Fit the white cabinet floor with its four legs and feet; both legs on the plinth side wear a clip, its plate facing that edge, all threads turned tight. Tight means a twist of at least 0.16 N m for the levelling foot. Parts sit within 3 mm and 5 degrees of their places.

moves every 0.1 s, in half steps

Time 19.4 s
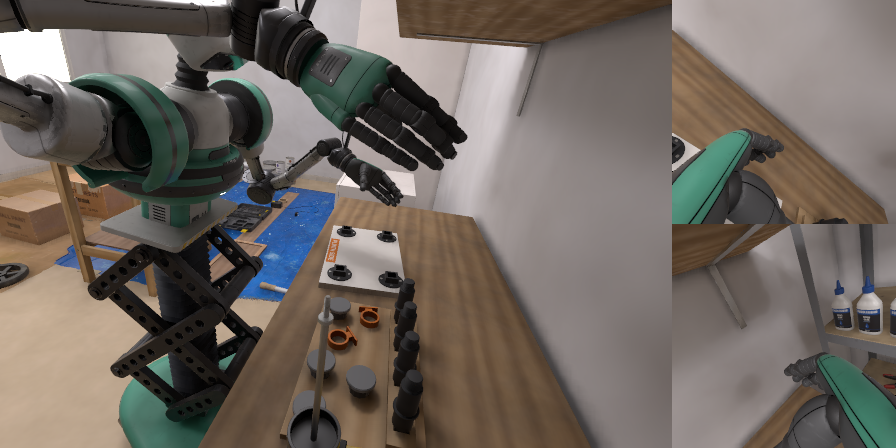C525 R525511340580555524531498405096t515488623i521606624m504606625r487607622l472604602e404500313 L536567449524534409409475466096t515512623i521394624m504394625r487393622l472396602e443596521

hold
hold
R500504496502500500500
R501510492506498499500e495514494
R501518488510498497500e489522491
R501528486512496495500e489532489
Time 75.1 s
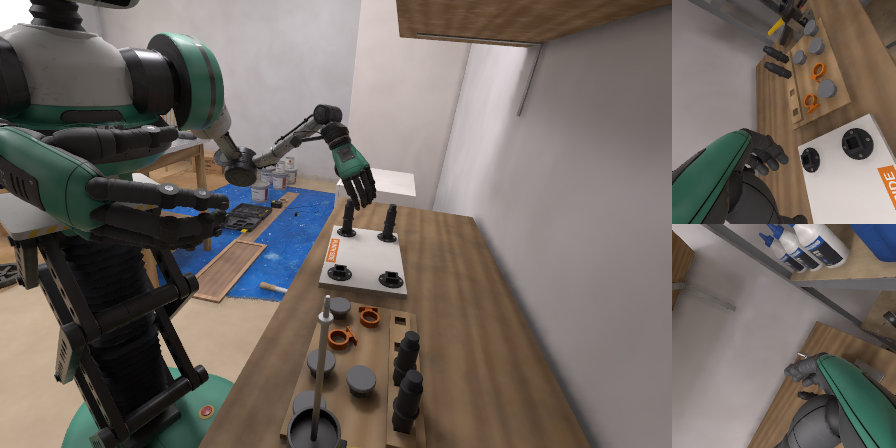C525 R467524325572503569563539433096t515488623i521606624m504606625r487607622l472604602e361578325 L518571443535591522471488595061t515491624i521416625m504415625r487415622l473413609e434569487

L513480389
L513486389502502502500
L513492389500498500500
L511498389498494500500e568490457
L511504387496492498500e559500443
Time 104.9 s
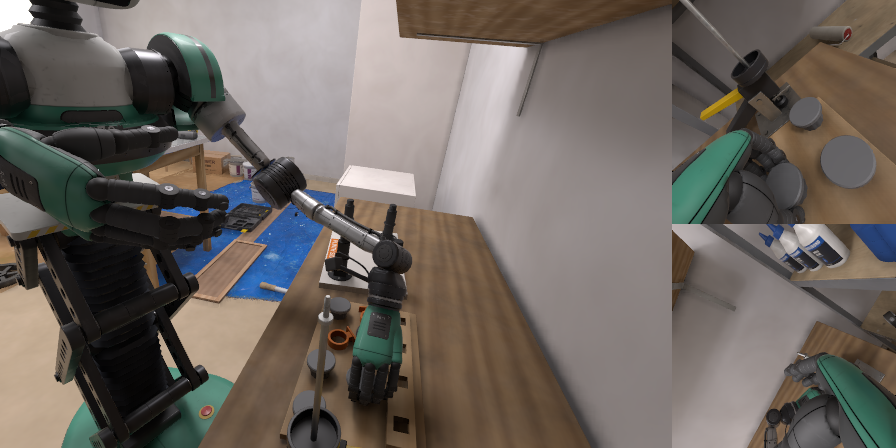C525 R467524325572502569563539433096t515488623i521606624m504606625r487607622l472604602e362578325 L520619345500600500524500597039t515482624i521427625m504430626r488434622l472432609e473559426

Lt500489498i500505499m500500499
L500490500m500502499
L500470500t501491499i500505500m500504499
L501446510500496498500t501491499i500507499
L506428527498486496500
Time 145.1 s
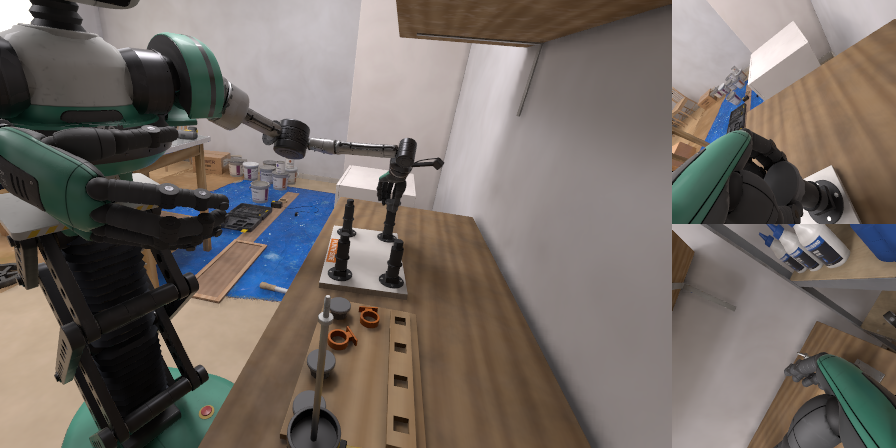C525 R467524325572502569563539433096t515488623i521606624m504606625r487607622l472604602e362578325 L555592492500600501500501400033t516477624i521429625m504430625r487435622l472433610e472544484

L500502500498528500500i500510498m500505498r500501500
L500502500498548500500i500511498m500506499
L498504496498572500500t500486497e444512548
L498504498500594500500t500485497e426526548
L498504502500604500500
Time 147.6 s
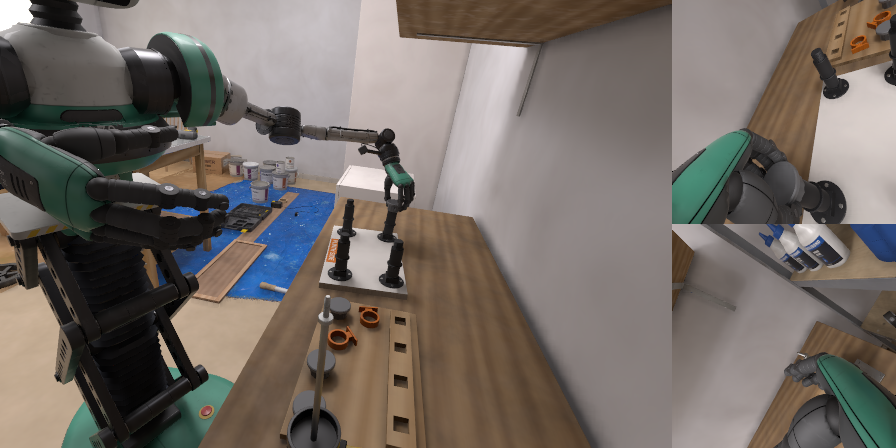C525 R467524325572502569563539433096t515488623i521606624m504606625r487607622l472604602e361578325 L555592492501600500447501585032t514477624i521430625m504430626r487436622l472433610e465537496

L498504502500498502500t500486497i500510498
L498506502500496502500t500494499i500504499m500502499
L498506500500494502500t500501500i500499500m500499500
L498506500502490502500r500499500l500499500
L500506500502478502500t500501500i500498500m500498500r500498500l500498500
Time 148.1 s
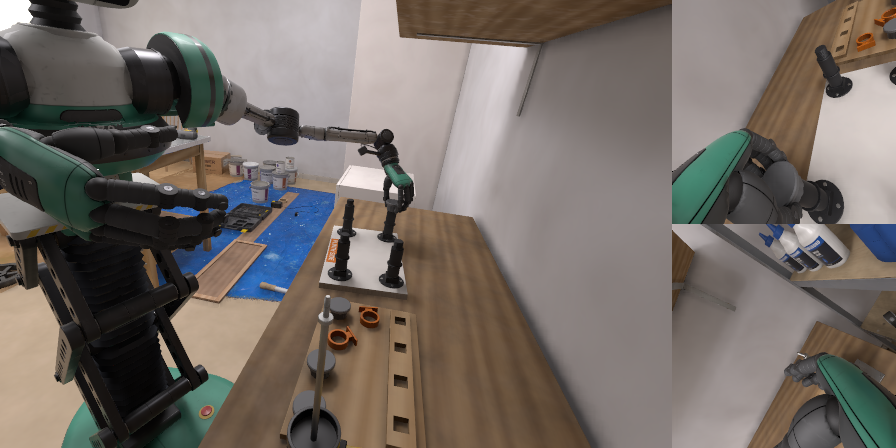C525 R466524325572502569563539433096t515488623i521606624m504606625r487607622l472604602e361578325 L555593492500600500442500581035t514478624i521428625m504429626r487436622l472433610e463538496

L502504500500464500500t500502500i500498500m500498500r500497500l500497500
L500500500500444500500t500504500i500496500m500496500r500495500l500495500
L498496500500428500500t501506500i500494500m500494500r500488500l500489500
L498494498500424498500r500488500l500489500
L500494498498426498500r500492500
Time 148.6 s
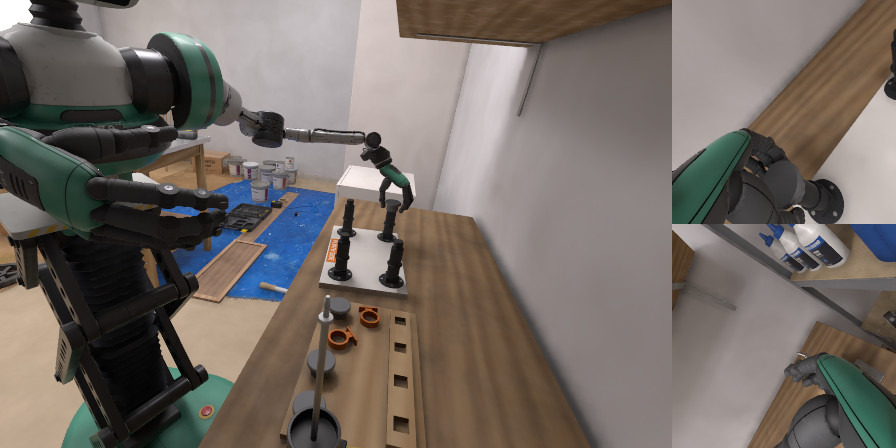C525 R466524325572502569563539433096t515488623i521606624m504606625r487607622l472604602e361578325 L555593492500600501407500537047t515484624i521422625m504422626r487422622l472420610e451542503

L500496498498428500500
L500498498498428500500
L500498500500424500500
L500496500500422500500
L500496500500416500500e523498490
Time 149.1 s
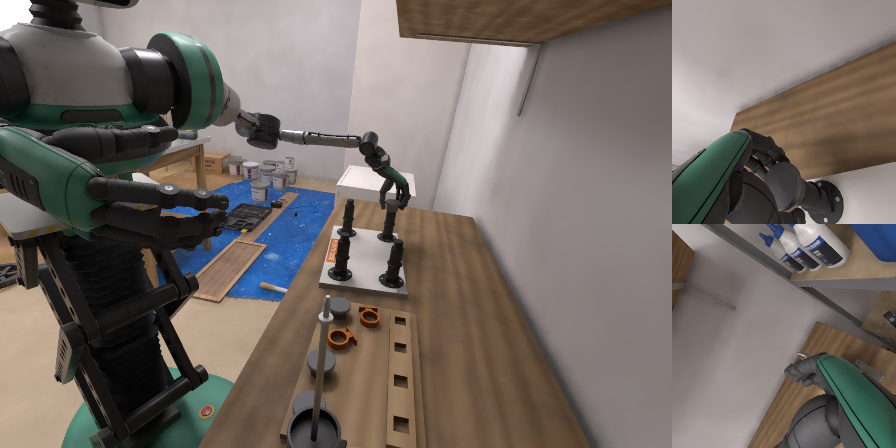C525 R466524325572502569563539433096t515488623i521606624m504606625r487607622l472604602e361578325 L554592492500600500405500470048t515485624i521421625m504422626r487421622l472419610e447544504

L500498500500410500500
L500498500500406500500
L500500500500406502500
L502500502500418502500e561484467
L502498502500436500500
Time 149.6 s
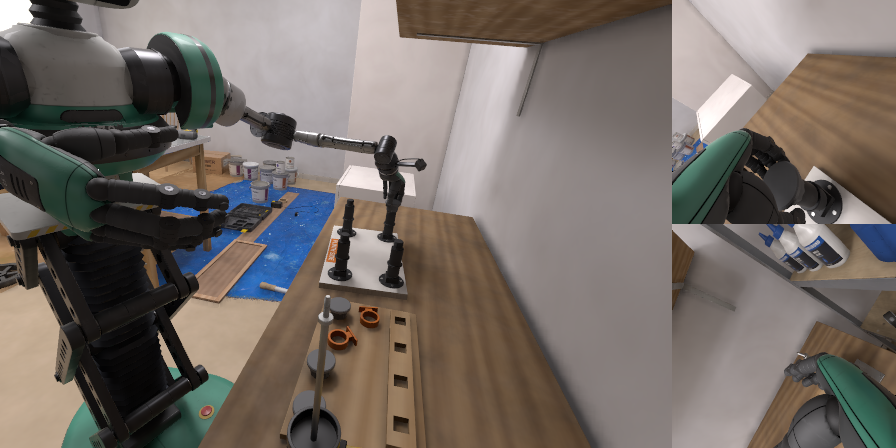C525 R467524325572503569563539433096t515488623i521606624m504606625r487607622l472604602e361578325 L555592492500600500454500411048t515485624i521421625m504422626r487421622l472419610e460542497

L500498502500464500500
hold
L498500502500498502500
L498498500
hold
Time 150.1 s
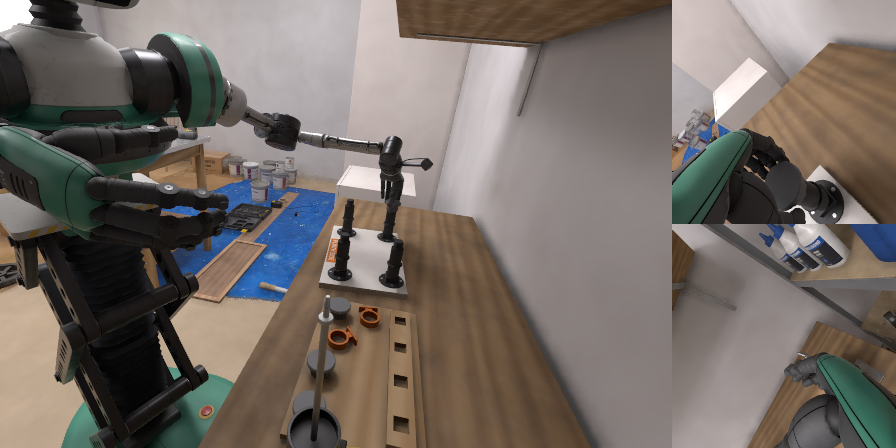C525 R466524325572502569563539433096t515488623i521606624m504606625r487607622l472604602e362578325 L555592492500600500464500407048t515485624i521421625m504422626r487421622l472419610e464542494

Lt500497501i500503500m500503500r500503500l500501500
L500500500500502500500t500495501i500505500m500506500r500505500l500503500
Lt500495500i500505500r500505500
L500500500500504500500t500495500i500505500m500506500r500505500l500503500
Lt500495500i500505500m500506500r500505500l501503500
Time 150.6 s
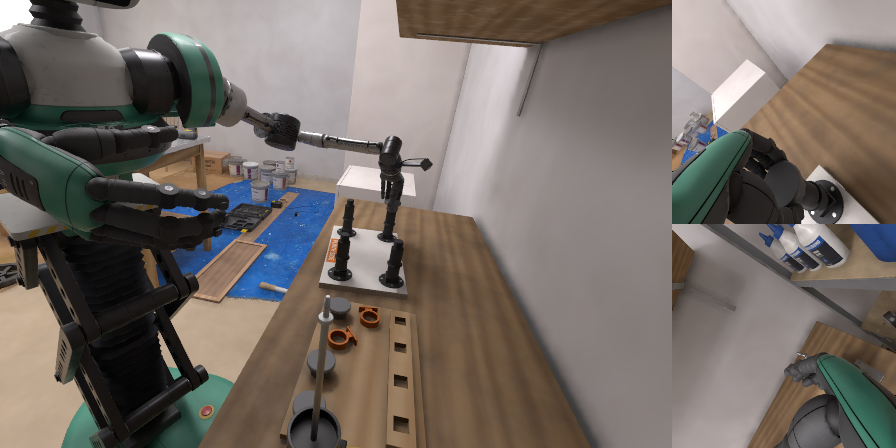C525 R467524325572502569563539433096t515488623i521606624m504606625r487607622l472604602e361578325 L555592492500600500462500408037t515480625i521427626m504429626r487428622l472423610e463541495

L500500500500502500500t500501500i500501500m500506500r500505500l501503500
L500500500500502500500t500495499i500502499m501501499r500505500l500506500
L500500500500504500500t501485497i500506499m501502499l500508500
L500500500500504500500t501478495i499510498m501504498
L500500500500506500500t501484496i499509498m500505498
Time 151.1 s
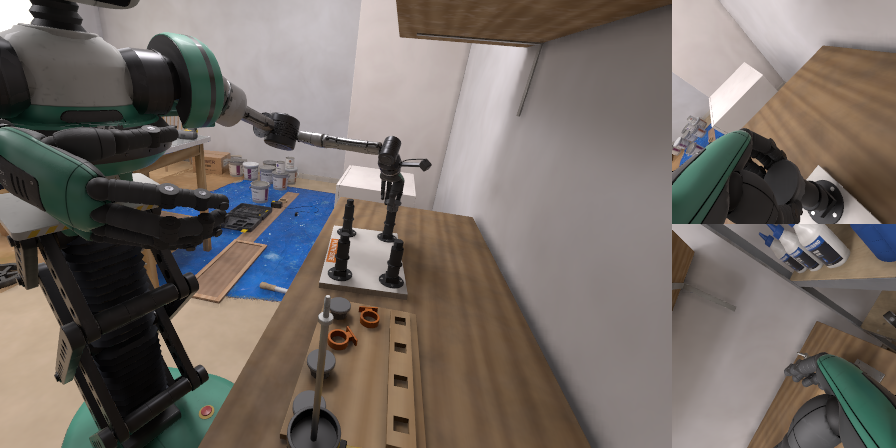C525 R467524325572503569563539433096t515488623i521606624m504606625r487607622l472604602e362578325 L555592492500600500459500409032t515476624i521428625m504429626r487433622l473432610e463541495

L500500500498512500500i499511498m500507498r500502500
L500502500498518500500i500512498
L498502500500526500500t500486497r500501500
L498502498500534500500t500485497
L500502500500540500500t500483496m500507498
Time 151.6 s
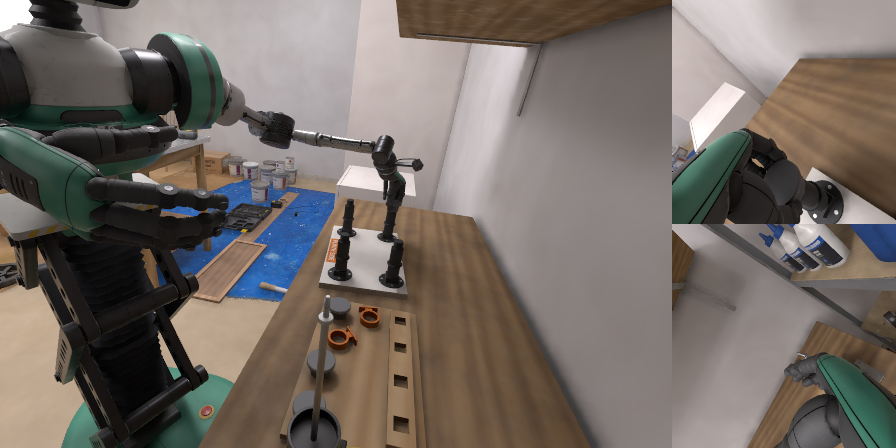C525 R466524325572502569563539433096t515488623i521606624m504606625r487607622l472604602e362578325 L555593492500600500439500420032t516476624i522428625m504430625r487435622l473432610e459541498

L500504500500542500500t501481495i499513497
L500504500498542500500t501480495m501508498e473502516
L500504500498542502500i499514497
L500504500500542502500
L500504498500544500500
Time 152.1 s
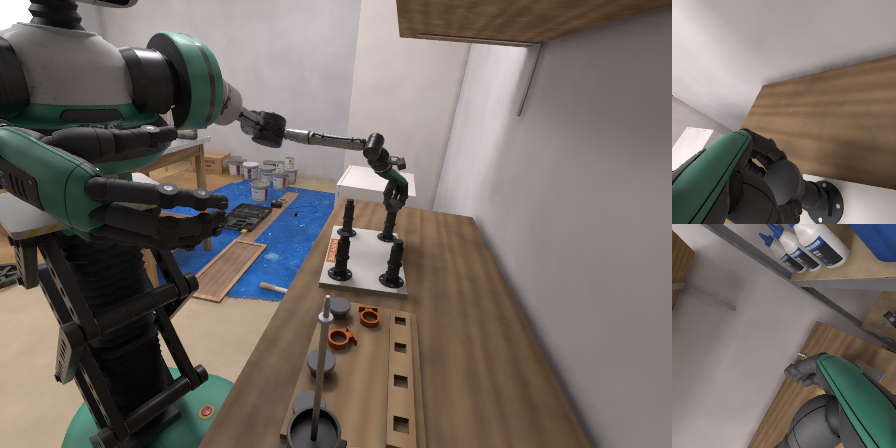C525 R466524325572502569563539433096t515488623i521606624m504606625r487607622l472604602e361578325 L555593492500600501414500449031t515476624i521429625m504430625r487435622l473432610e452542502

L500504498500544500500
L500504500498542500500
L500504500498542502500
L500504500500542502500
L500504500500542500500e495490508
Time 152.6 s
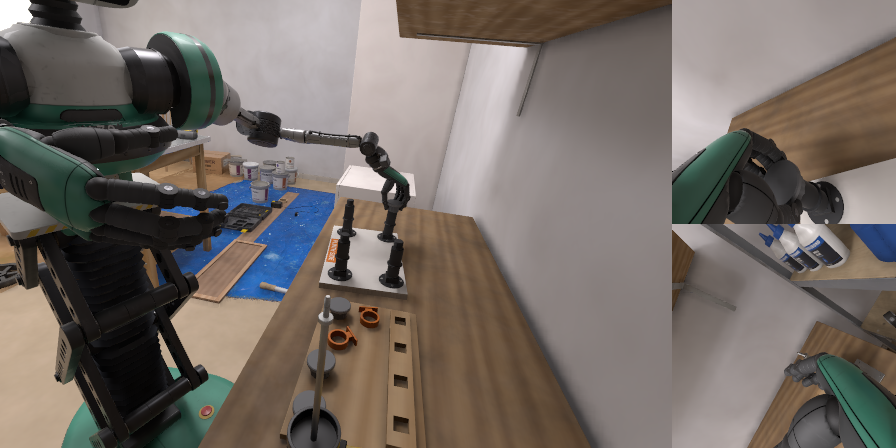C525 R466524325572502569563539433096t515488623i521606624m504606625r487607622l472604602e361578325 L555593492500600500401500486031t516476624i521429625m504430625r487435622l473432610e448542504

L500506500500544500500
L500506500500542500500
L500504498498532502500
L500504498498522502500
L500504498500516502500t497480495i500513497
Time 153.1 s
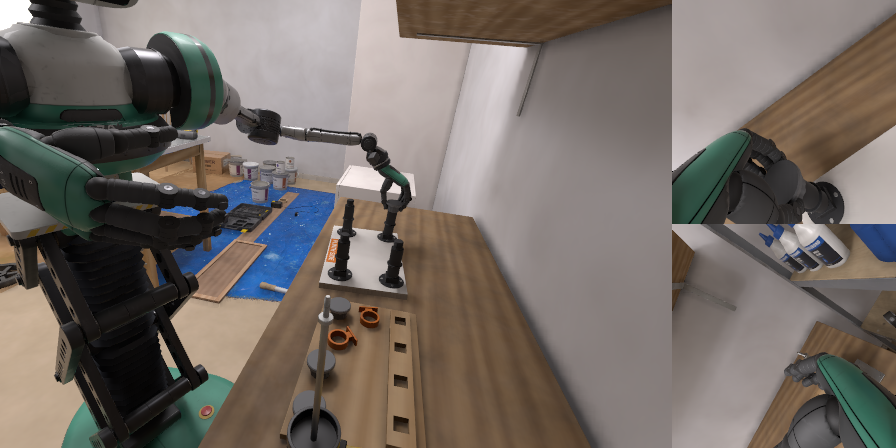C525 R466524325572502569563539433096t515488623i521606624m504606625r487607622l472604602e361578325 L555593492501600500401501514031t519476624i520429625m504431625r487435622l473432610e448541505

L500504498500516500500
L500500500500498500500t495480495m500506498
hold
hold
hold
hold
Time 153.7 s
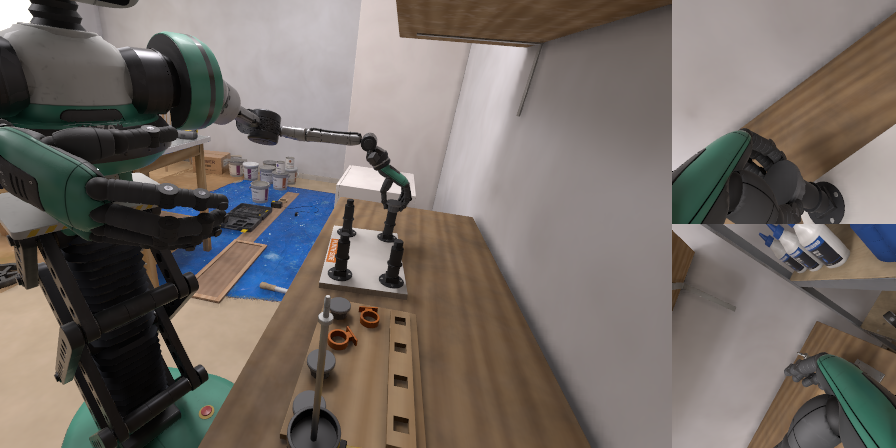C525 R466524325572502569563539433096t515488623i521606624m504606625r487607622l472604602e361578325 L555593492501600500401501514031t517476624i521429625m503431625r487435622l473432610e448541505

L500502498500508500500t497478494i500514497m501507498
L500502498500516500500t497475492i500515496m501508497
L500502500500520500500i500516496
L500502500500520500500t496475492
L500502500500520500500
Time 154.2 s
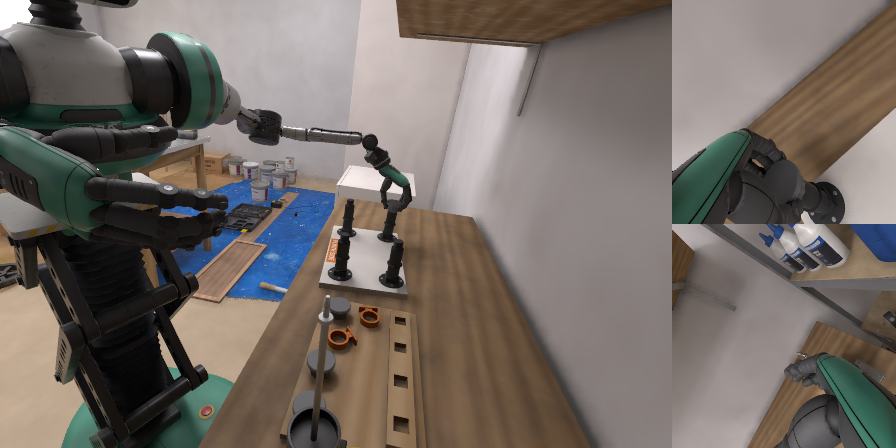C525 R466524325572502569563539433096t515488623i521606624m504606625r487607622l472604602e361578325 L555593492501600500404501527030t517475624i521429625m504431625r487435622l473432610e448541505

L500502500500522502500
L500502500500522500500
L500502498500520500500
L500502498500516500500t493476492
L500500500500496500500
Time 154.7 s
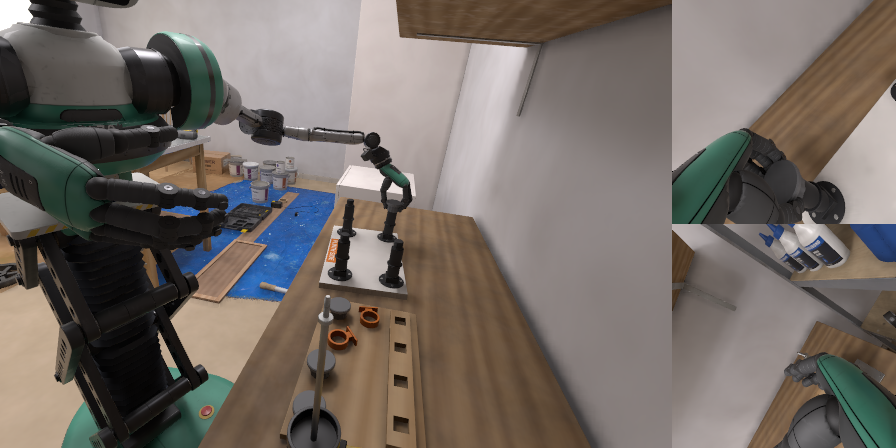C525 R466524325572502569563539433096t515488623i521606624m504606625r487607622l472604602e361578325 L555593492501600500408501540030t519475624i520429625m503432625r487435622l473432610e450541504

L500500500500490500500
hold
Lt493476492
hold
L500502500500496500500t494468488i500520494m501510496
L498510502500482500500t494466487i500521494m501511496
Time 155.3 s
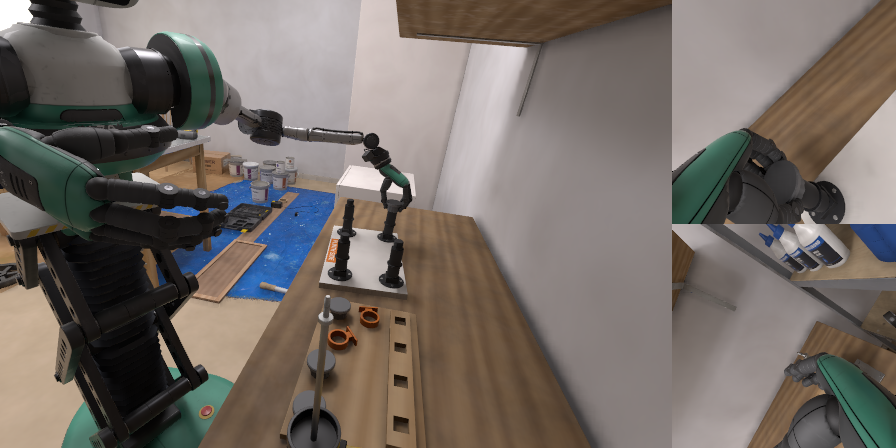C525 R466524325572502569563539433096t515488623i521606624m504606625r487607622l472604602e361578325 L555593492501600500406501534030t517475623i521429625m503431625r487435622l473432610e449541504

L494516503500478500500t495466487
L494524503
L494528503500496502500
hold
Lt506465486
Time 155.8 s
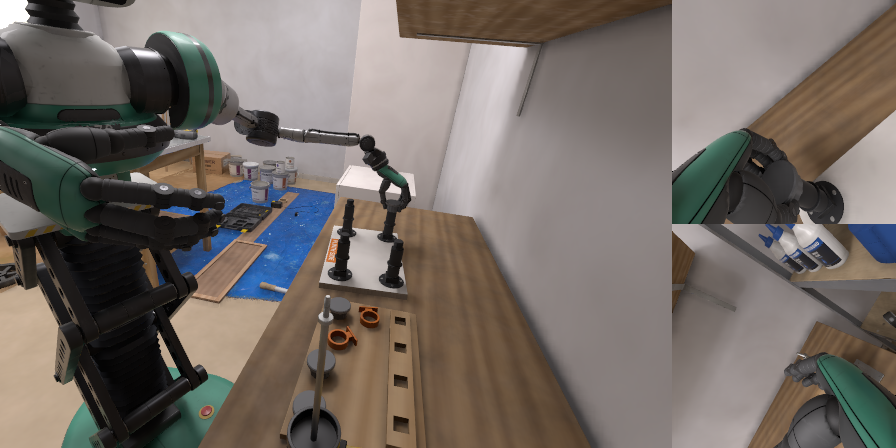C525 R466524325572502569563539433096t515488623i521606624m504606625r487607622l472604602e361578325 L554593492503600500403503523030t513474623i522429625m503430625r487435622l473432610e447542505

L498526506
hold
L498524504t501480494i499512497m501507498
L498520504t499498500i500501500m500501500
L498514504t499501500i499500500m500499500r500499500l500499500
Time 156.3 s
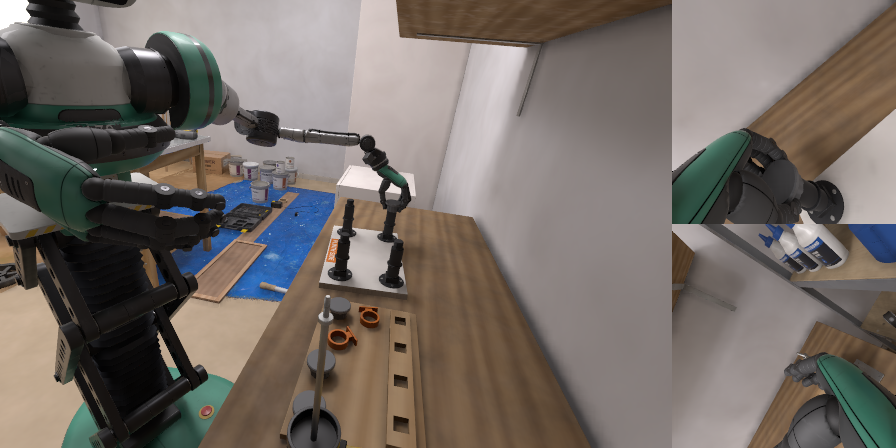C525 R466524325572502569563539433096t515488623i521606624m504606625r487607622l472604602e361578325 L554594492502600500403502523032t515475623i522428625m503429625r487435622l473432610e447542505

L498510504t499501500i500499500m500499500r500498500l500498500
L500500502t499501500i500498500m500498500r500497500l500497500
Lt499502500i500498500m500497500r500497500l500496500
Lt499510500i500492500m500492500r500489500l500489500
Lt500514500i499489500m500489500r500483500l500486500
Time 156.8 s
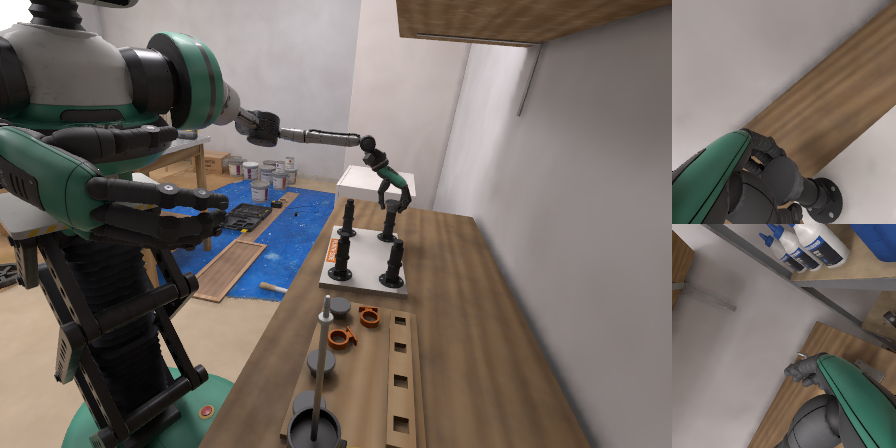C525 R466524325572502569563539433096t515488623i521606624m504606625r487607622l472604602e361578325 L554594493501600500403501523045t514482623i522422625m503422625r487426622l473423610e447542505

Lt501511500i499492500r500487500
Lt501506500m501496500r500492500l500493499
Lt501502501
Lt500501501
Li500499500
hold
L500498500t500498500i500501500m500502500r500502500l500502500
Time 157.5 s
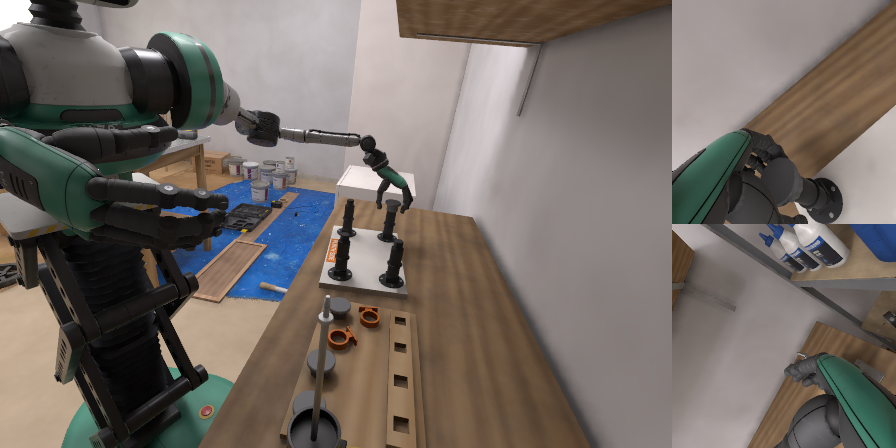C525 R467524325572502569563539433096t515488623i521606624m504606625r487607622l472604602e361578325 L554594493501600500403501523060t515491624i521416625m504416625r487415622l472413609e447542505

L500482500t500493500i500504500
L498462498t500499500i500502500
L493442485500504498500t500500499
L485434467499506494500t500502500
L473448436497510490500e469508507
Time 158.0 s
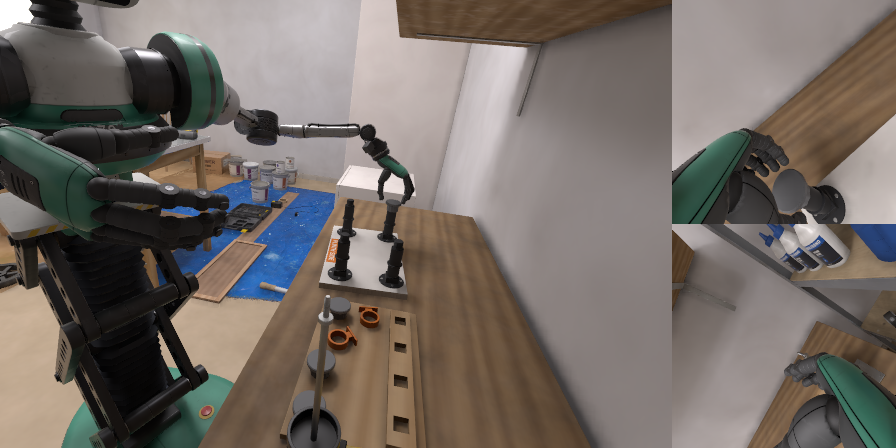C525 R467524325572503569563539433096t515488623i521606624m504606625r487607622l472604602e361578325 L553583489503600500403503526056t515489624i521418625m504418625r487417622l473415609e445542506

L463472411497514484500e461516507
L458486396499516482500
L457490394499516482500
L457488392499518482500
L457490394499518484500
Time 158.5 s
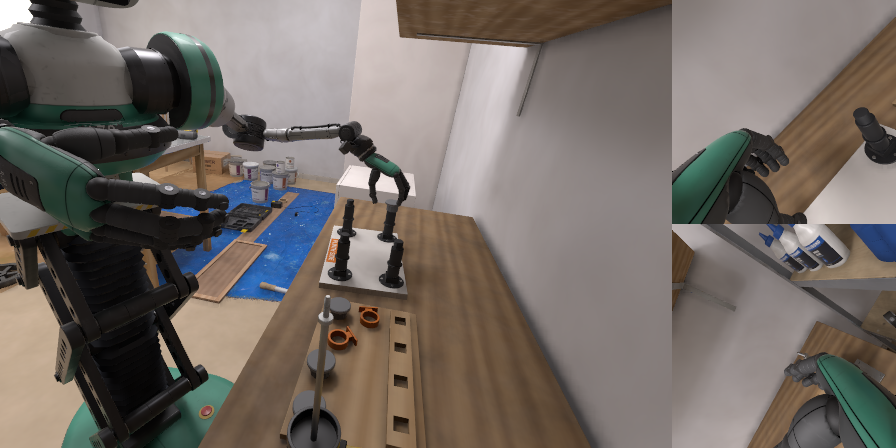C525 R467524325572502569563539433096t515488623i521606624m504606625r487607622l472604602e361578325 L543578463519598498410518539056t515489624i521418625m504418625r487417622l473415609e435547506

L459494394499518486500
L459498394501516488500
L461502392503516492500
L461508392502516494500e523500494
L463514395502518498500
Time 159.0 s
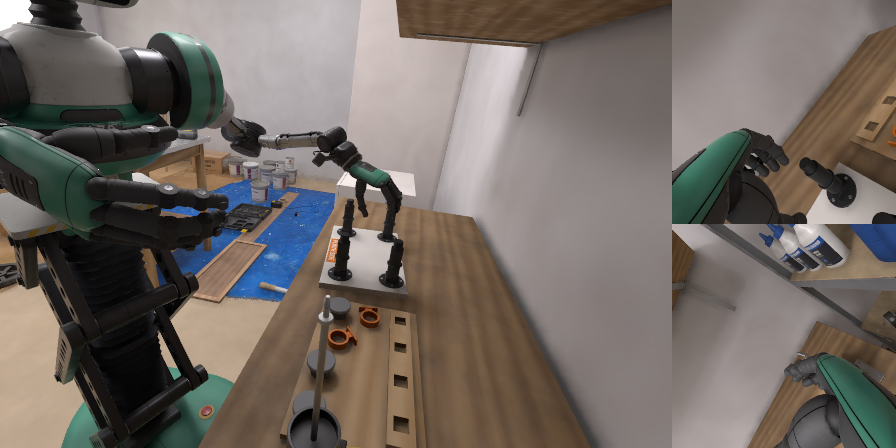C525 R466524325572502569563539433096t515488623i521606624m504606625r487607622l472604602e361578325 L532578434528596496419526552056t515489624i521418625m504418625r487417622l473415609e436550504

L463516395504518500500
L463518395504516502500
L463520395504516504500
L462524397505516506500
L462526397505516508500
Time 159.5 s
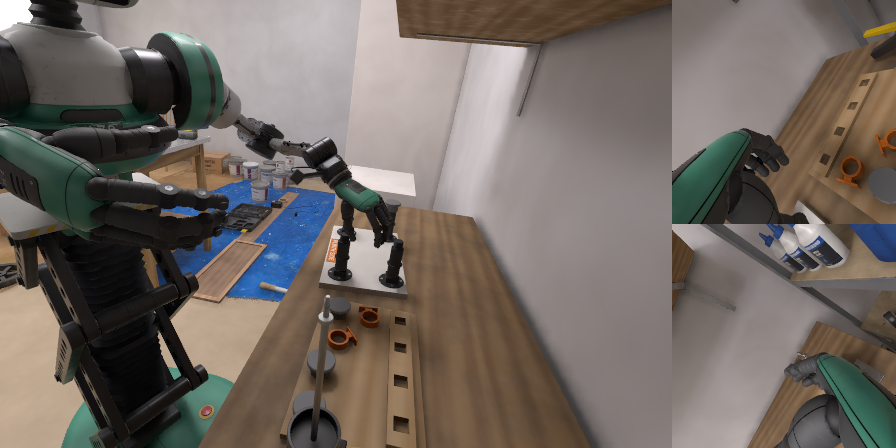C525 R467524325572503569563539433096t515488623i521606624m504606625r487607622l472604602e361578325 L522583406525597496427521565056t515489624i521418625m504418625r487417622l473415609e451550498

L462530397503516510500
L462530399503516512500
L462532397503516512500
L464534397505516514500
L464534397505516514500
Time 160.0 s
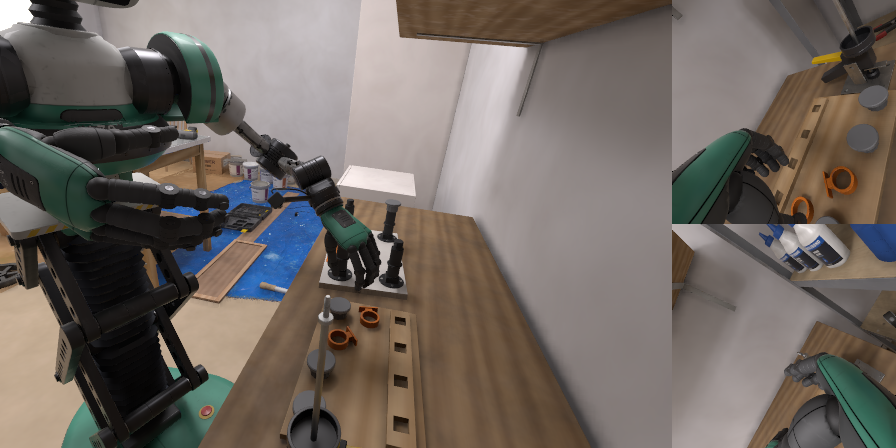C525 R467524325572503569563539433096t515488623i521606624m504606625r487607622l472604602e361578325 L512592379514599498435511576056t515489624i521418625m504418625r487417622l473415609e462560478

L464534399503516514500
L466534407501516514500
L469530417501514514500
L477524436501510510500
L484516454501508508500
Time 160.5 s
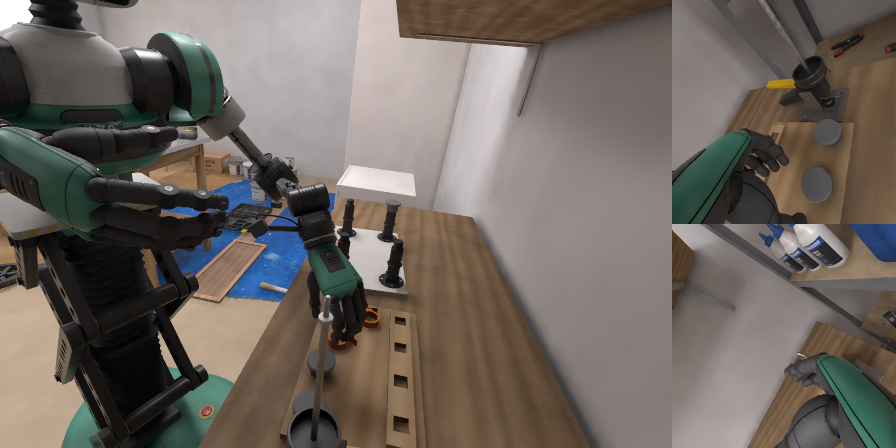C525 R467524325572503569563539433096t515488623i521606624m504606625r487607622l472604602e361578325 L503600356502600500445501584056t515489624i521418625m504418625r487417622l473415609e465567456

L492508475
L497502492
hold
hold
hold
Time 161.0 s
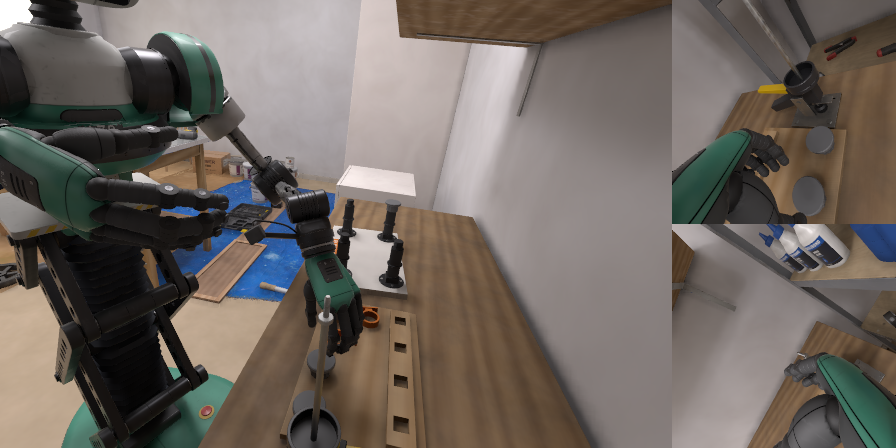C525 R467524325572502569563539433096t515488623i521606624m504606625r487607622l472604602e361578325 L502601353500600500447500585056t515489624i521418625m504418625r487417622l473415609e465568453

hold
L502514500
L504530500
L504546500
L502554500498498500500
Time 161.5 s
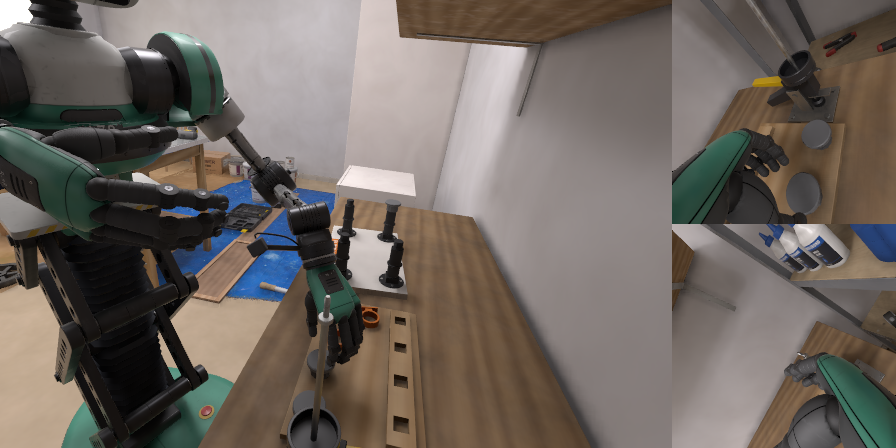C525 R467524325572502569563539433096t515488623i521606624m504606625r487607622l472604602e361578325 L503608353500600500446500584056t515489624i521418625m504418625r487417622l473415609e464569453

L502554500
L500548500
L500536500
L500528500
L500514500
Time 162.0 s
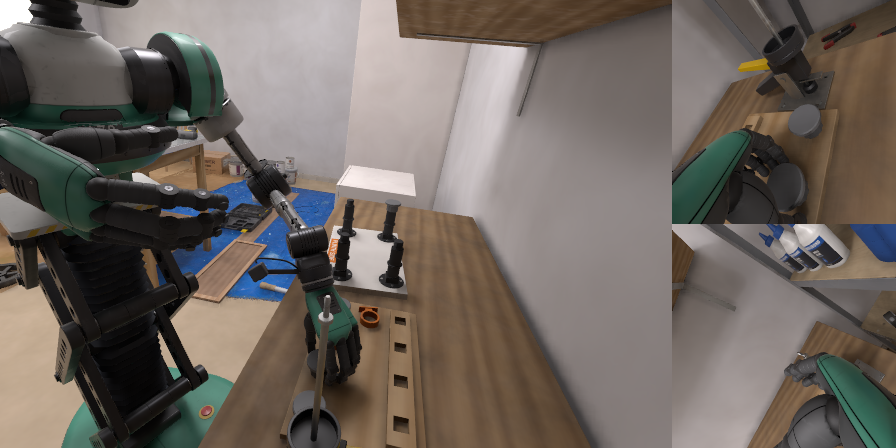C525 R467524325572502569563539433096t515488623i521606624m504606625r487607622l472604602e361578325 L503619353500600499446500584056t515489624i521418625m504418625r487417622l473415609e461571453

L500504500
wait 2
Lt500495500i500505500m500505500r500505500l500506500
hold
Lt500495500i500505500m500504500r500505500l500505500
Lt500496500i500505500m500504500r500505500l500506500
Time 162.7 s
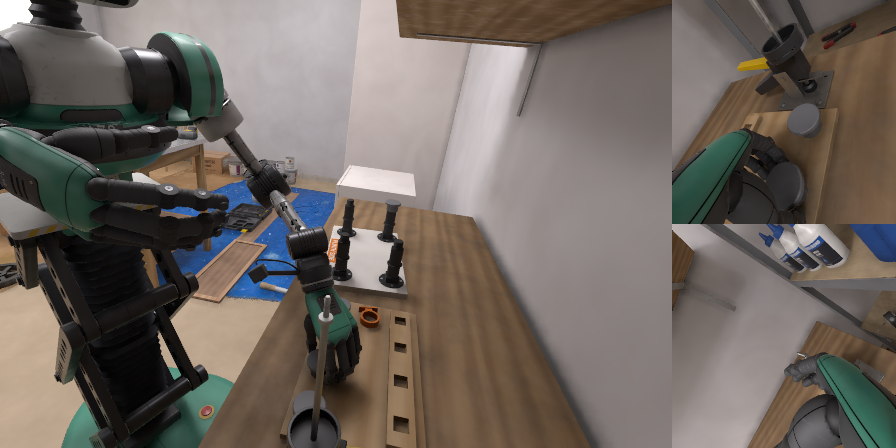C525 R467524325572502569563539433096t515488623i521606624m504606625r487607622l472604602e361578325 L503619353500600499446501584046t515484624i521424625m504423625r487422622l473421609e461571453

Lt500496500m500504500r500506500
Lt500496500i500504500m500504500r500506500l500505500
Lt500496500i500504500m500504500r500506499l500505500
Lt500501500i500499501m500504501r500506500l500505500
Li500499500m500504500r500506500l500505500
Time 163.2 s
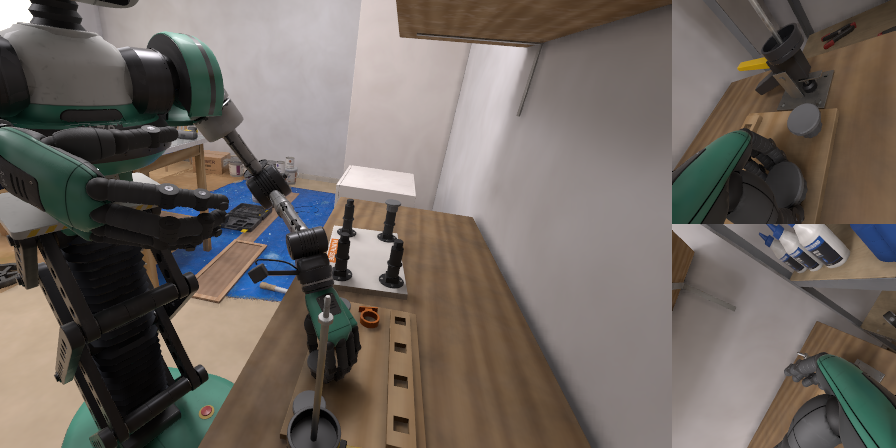C525 R467524325572502569563539433096t515488623i521606624m504606625r487607622l472604602e361578325 L503619353500600499446501584039t515482625i521426626m504429625r487432622l472430609e461571453

Lm500505500r500505500l500505500
Lm500505500r500506500l500505500
Lt500499500m500502500r500505500l500505500
Lt500492499i500503500r500498500l500498500
Lt501487498i500505499
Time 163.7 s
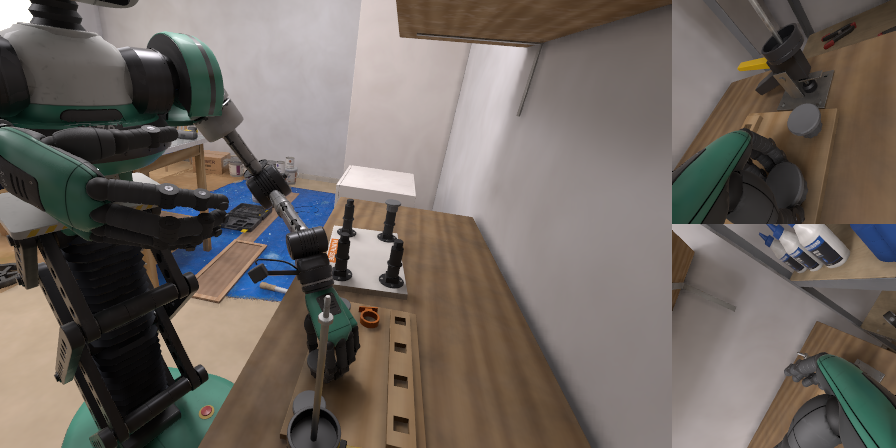C525 R467524325572502569563539433096t515488623i521606624m504606625r487607622l472604602e361578325 L503619353500600499446501584036t515480624i521427625m504432626r487437622l472434609e461571453

L500490500t500491499i500503500m500501499
L500472500t500492499i500504499m500503498
L504448504500494498500t500492499i500506499m500505498
L507428515500484496500t501491498
L514422527499472492500t501490498i499506499
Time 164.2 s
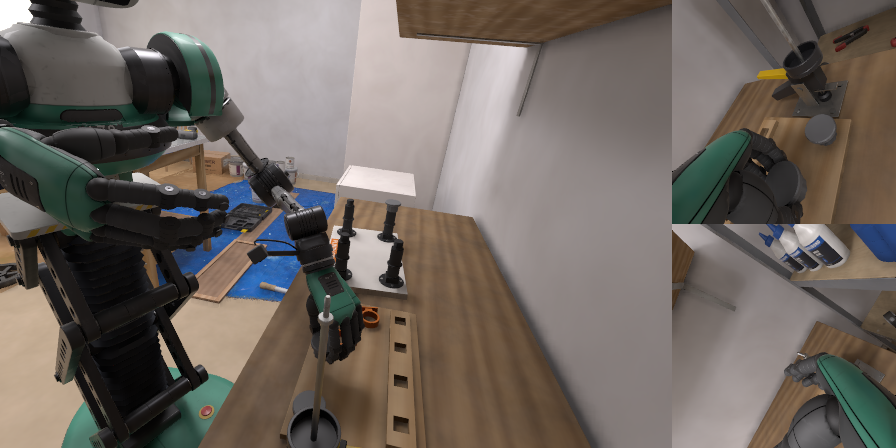C525 R467524325572502569563539433096t515488623i521606624m504606625r487607622l472604602e361578325 L504607355502600499439502580033t515478624i521428625m504432625r487434622l472432609e462570454

L519432540497458488500t501488498i499507499
L524444546495450486500t501487497i499508498m500506498
L526452548493448483500
L526454548493448483500t501486497i500510498m500507498r500501500l500501500
L526454548491446485500
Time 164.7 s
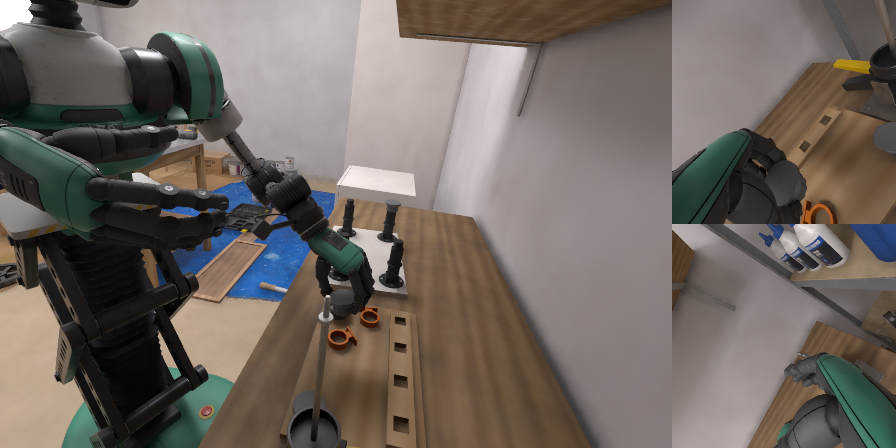C525 R467524325572502569563539433096t515488623i521606624m504606625r487607622l472604602e361578325 L511593367516599497412516545031t515477623i521428625m504432625r487435622l472432609e459572458

L526454550489446485500
L528454554487448487500
L535456563487450489500
L542456574487450491500
L549458582488456495500
